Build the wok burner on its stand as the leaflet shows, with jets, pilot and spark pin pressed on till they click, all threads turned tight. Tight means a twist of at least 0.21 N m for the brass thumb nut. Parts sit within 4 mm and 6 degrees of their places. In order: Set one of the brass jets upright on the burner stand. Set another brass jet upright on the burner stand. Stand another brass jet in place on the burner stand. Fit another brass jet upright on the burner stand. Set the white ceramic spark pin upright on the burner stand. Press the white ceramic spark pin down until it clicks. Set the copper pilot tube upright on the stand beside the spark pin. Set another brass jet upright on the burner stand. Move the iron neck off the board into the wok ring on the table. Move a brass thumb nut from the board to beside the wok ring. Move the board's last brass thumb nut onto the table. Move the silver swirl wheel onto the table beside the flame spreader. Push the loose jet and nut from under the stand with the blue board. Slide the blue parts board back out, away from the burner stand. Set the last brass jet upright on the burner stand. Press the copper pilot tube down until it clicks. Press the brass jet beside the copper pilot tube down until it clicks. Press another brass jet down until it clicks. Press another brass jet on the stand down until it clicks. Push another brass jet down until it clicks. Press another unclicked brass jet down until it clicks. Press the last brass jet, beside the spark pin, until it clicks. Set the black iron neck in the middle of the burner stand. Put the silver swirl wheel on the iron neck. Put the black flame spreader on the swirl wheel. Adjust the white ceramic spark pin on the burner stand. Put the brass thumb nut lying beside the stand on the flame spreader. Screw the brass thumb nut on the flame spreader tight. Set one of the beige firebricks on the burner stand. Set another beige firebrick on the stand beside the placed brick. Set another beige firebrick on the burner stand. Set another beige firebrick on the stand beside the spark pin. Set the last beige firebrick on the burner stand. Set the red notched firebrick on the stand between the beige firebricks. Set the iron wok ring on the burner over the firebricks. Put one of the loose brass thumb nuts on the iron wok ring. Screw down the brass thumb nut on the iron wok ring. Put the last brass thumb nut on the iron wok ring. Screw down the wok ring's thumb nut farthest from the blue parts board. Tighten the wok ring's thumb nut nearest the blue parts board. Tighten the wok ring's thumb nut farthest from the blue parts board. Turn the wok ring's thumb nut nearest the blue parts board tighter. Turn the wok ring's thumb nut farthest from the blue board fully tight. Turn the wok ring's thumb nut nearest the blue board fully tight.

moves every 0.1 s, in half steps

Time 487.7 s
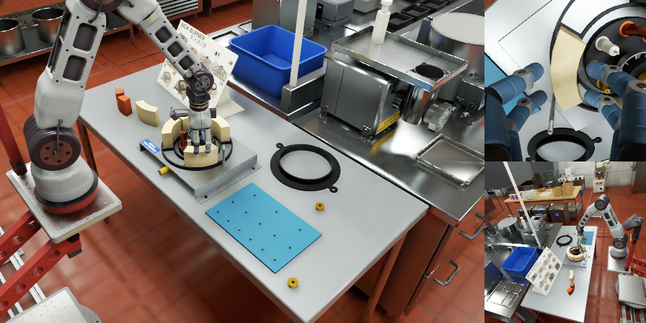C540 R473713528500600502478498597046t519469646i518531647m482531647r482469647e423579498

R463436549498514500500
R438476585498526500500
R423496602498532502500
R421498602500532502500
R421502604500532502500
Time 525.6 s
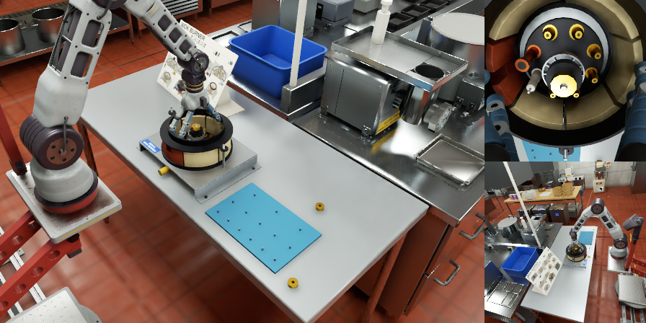C540 R468716553501600500572499569126t519414636i518583643m482583643r482415642e422583511

R498504498t500510509i500493502m500493502r500509503
Rt500513508i500491504m500491504r500512506
hold
hold
Rt500501501
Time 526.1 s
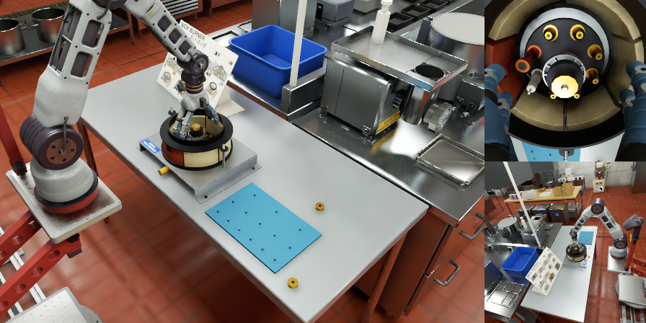C540 R468717552501600500572499570126t519426646i518575646m482575646r482425646e422583511

hold
R500492500t500503500i500496500m500495500r500504500
R500474500t500507500i500492500m500492500r500507500
R517458491500504500500t500510500i500490500m500490500r500510500
R548452471500512500500t500510500i500490500m500490500r500510500
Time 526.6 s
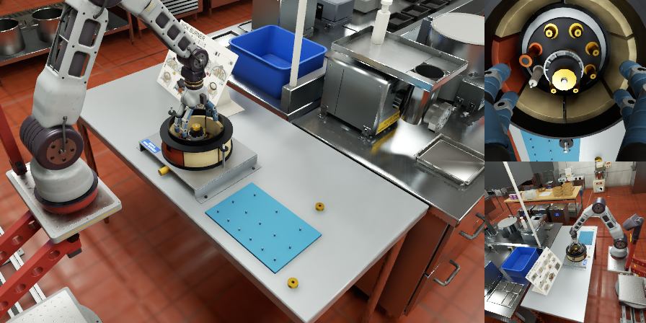C540 R469712552501600501572499569118t519433647i518567647m482566647r482433647e420581508

R579460452500518500500t500509500i500490500m500490500r500510500
R598470439500522500500t500507500i500489500m500489500r500511500
R608486434500524500500t500505500i500489500m500489500r500511500
R611494430500524500500t500505500i500489500m500488500r500511500
R611500430498524500500t500506500i500489500m500488500r500511500
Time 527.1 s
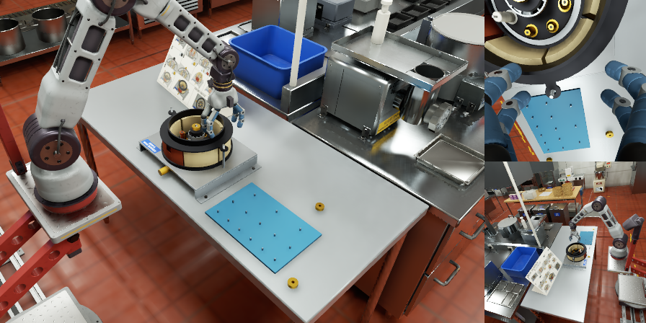C540 R495705536501600501585499553090t519445647i518551647m482550647r482449647e430584501

R609500430498524500500t500507500i500488500m500488500r500511500
R610502432500524500500t500508500i500488500m500488500r500511500
R609502430500524500500t500509500i500488500m500488500r500511500
R609502430500524498500t500509500i500488500m500488500r500512500
R610500432500524498500t500509500i500488500m500488500r500512500
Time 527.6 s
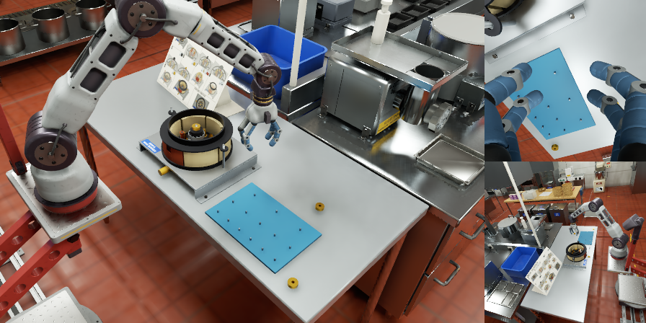C540 R524705518500600501594500533061t519457647i518534647m482533647r482465647e447594494

R612500434500526500500t500509500i500488500m500489500r500512500
R612504434500526500500t500510500i500495500m500495500r500506500
R610514434498524498500t500510500i500495500m500496500r500506500
R604530437498522498500t500511500
R594554441500520500500t500501499r500503499
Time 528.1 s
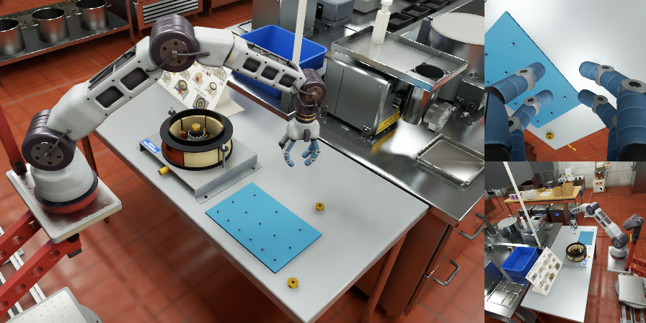C540 R551707502500600500599500513037t519470647i518523647m482523647r482477647e467613487

R580578446500518500500t500512496i500481494m500481494r500519493
R569594455500516498500t500502500i500499500m500499500r500501500
R559598462500514498500t500503501r500497501
R544586471500510498500t500499502
R523564484
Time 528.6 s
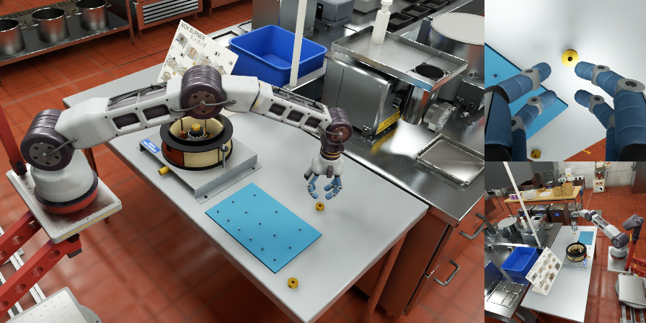C540 R570729489499600500600501497025t519477646i518519646m482519646r482481646e482641481

R508534495500502498500t500501500i500502500
R502514500
hold
hold
R500514506
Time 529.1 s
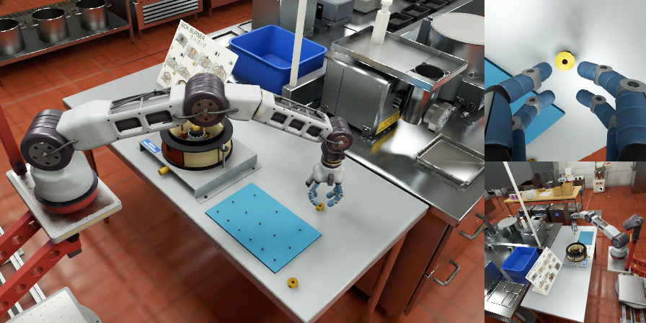C540 R572736488500600500600500496027t519478647i518521647m482521646r482479646e483645481

R501530512
R499544516
R499546514
R501540508
R500530502
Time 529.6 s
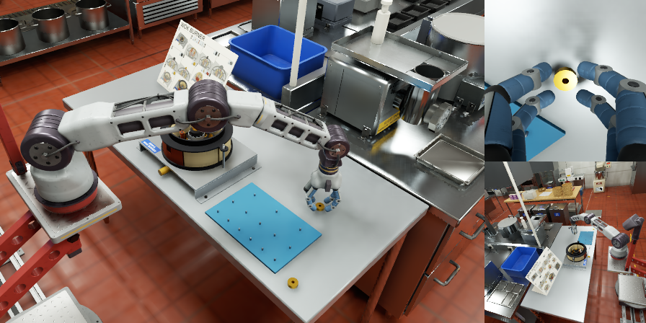C540 R572745491500600500600500496027t519478647i518521647m482521646r482479646e484651483

R500516500
hold
hold
Rt500502500i500498500m500499500r500501500
Rt500505500i500495500m500495500r500505500
Rt500508500i500492500m500492500r500508500
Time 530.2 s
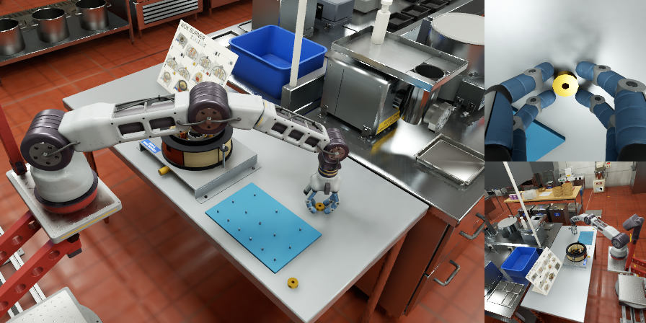C540 R572748491500600500600500496021t519481647i518519647m482519647r482481647e485652483

Rt500505500i500495500m500495500
Rt500505500i500495500m500495500r500505500
Rt500505500i500495500m500495500r500505500
Rt500504498i500495498m500495498r500505498
Rt500501500i500499500m500499500r500501500
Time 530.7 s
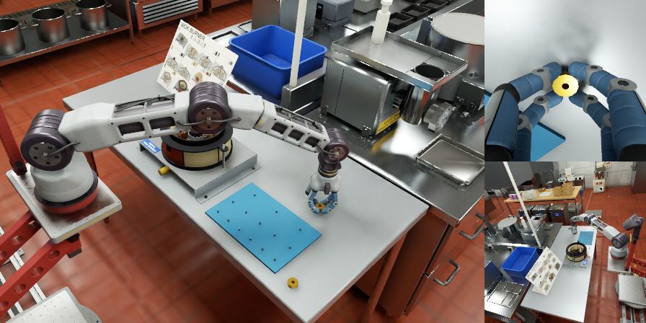C540 R572748491500600500600500496006t519489646i518511646m482511646r482490646e485652483

Rt500501499i500498499m500498499r500502499
Rt500506498i500492497m500492497r500508497
Rt500510496i500486494m500486494r500514494
Rt500510496i500485494m500485494r500515494
hold
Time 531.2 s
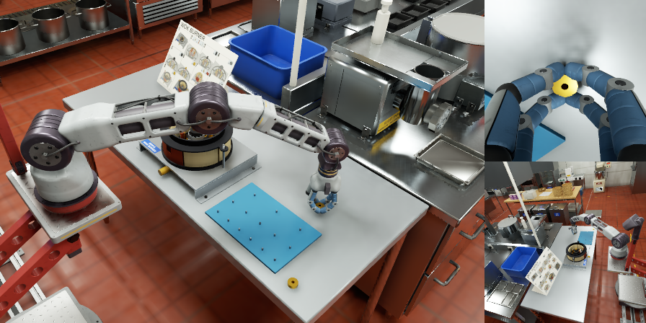C540 R572748491500600500600500496000t519493645i518507645m482505644r482494644e485652483

hold
Ri500490496m500492497r500509496
Rt499505499i500492497m500494498r500507497
Rt499504499i500494498m500496498r500505498
R500498500t499502500i500496499m500498499r500502499
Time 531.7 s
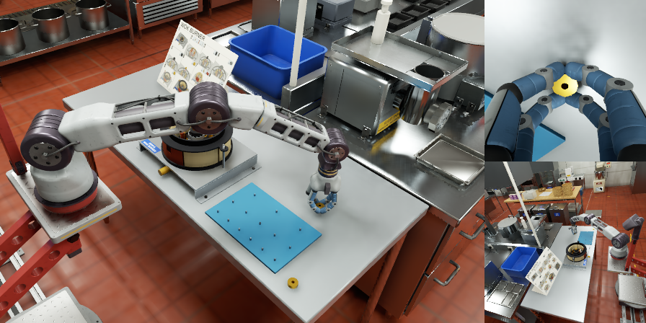C540 R572748491500600500600500496000t519493646i518507645m482505645r482494645e485652483

R500482500t499501500i500497499m500499500r500501500
R496466502500494500500t499500500i500498499m500500501r500501500
R479454512500472500500i500499499m500501500r500500501
R458452523500450500500i500499500m500501500
R442454530500432500500t499500500r500499500
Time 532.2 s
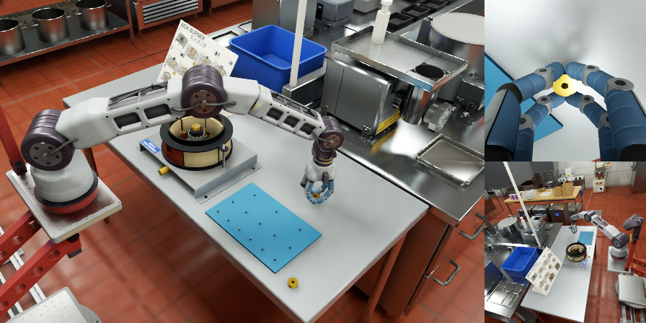C540 R566738494500600500598500522000t519492646i518508646m482507645r482493646e481640484

R434464533500420500500i500499500
R430468537500414500500t500499500i500499500m500501501
R430468537500414500500i500500499
R430468535500416500500
R430468535500416502500
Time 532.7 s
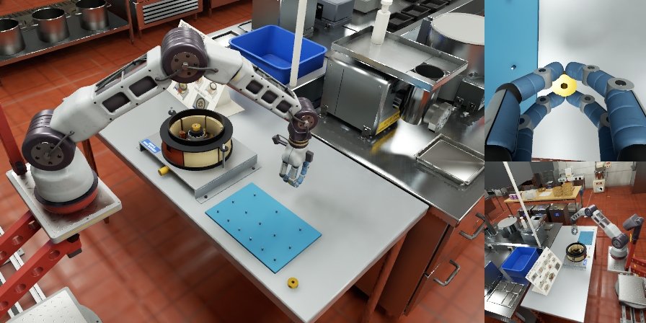C540 R547729504501600500554499584001t519491646i518508645m482508646r482492646e470618489

R430468535500414502500i500500501
R430470537500414500500
R430468535500416500500
R430468537500416500500
R430468537500414502500
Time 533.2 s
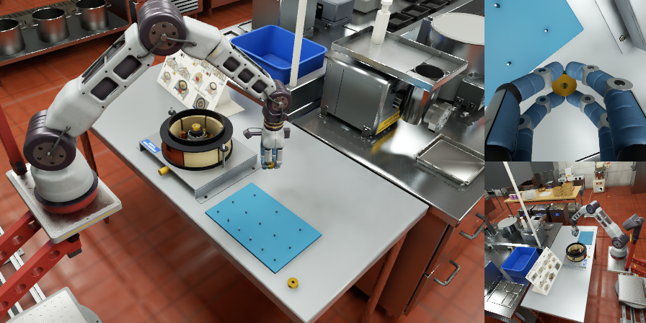C540 R529721513501600500478500598002t519491646i518508647m482508646r482492646e457603494

R430468537500414502500
R430470535500414500500
R430468535500414500500
R430468537500416502500
R430468537500416502500
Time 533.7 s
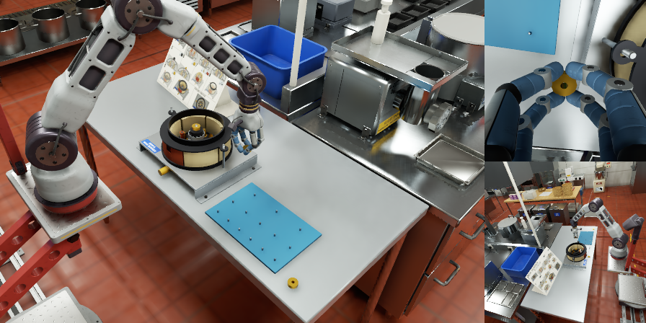C540 R510713523500600500415500553002t519491646i518508647m482508646r482492646e443591497

R430468535500414500500
R430470535500414500500
R434472535500420500500
R442478530500430502500
R461496519500452502500
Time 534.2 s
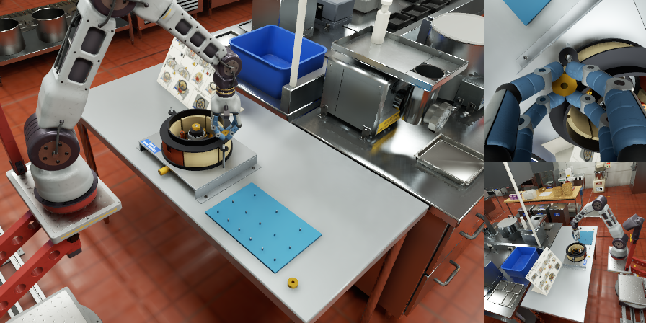C540 R492706531500600500401500485002t519491646i518508647m482508646r482492646e429583499

R483518509500476500500
R494518504500492500500
hold
hold
hold
R503500488500500502500
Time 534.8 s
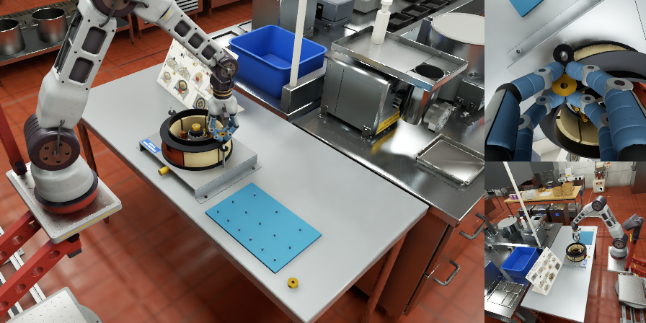C540 R491709532500600500402500478002t519491646i518508647m482508646r482492646e429583500

R504502478
R506506472500500502500
R504510474498500502500
R503514484
R502516494
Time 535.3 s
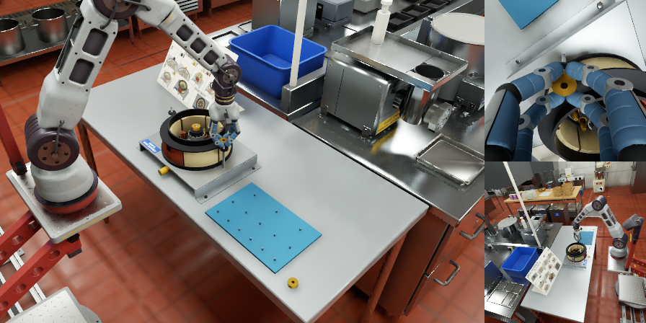C540 R492711526498600499402498478002t519491646i518508647m482508646r482492646e431584498

R500518498
R500520500
R500512500
hold
hold
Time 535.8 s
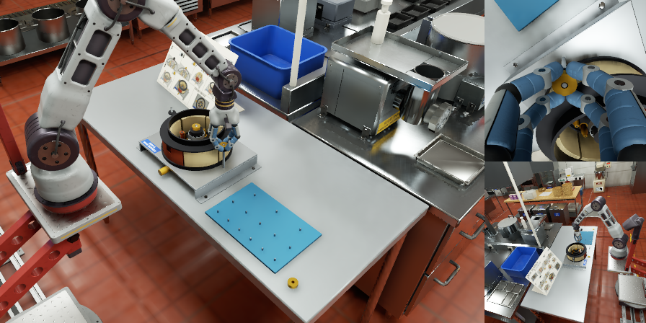C540 R492714526498600499402498478003t519491646i518509647m482508646r482491646e433585499

hold
R500500500
R500502500
hold
R500502500500508500500
R500502500502546498500
R502502500502588496500
R500500500500610498500
